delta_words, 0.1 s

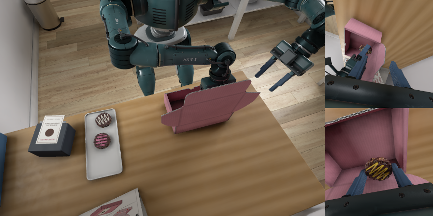R 196 624 376, 6 97 -25, 97 1 25, 61. L 345 506 392, -50 82 -28, 49 1 -87, 55. Base. Camera 724, 0 87 50, 100 1 0

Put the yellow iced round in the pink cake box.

R left 1 down 33 close 4 L right 0 B500500500
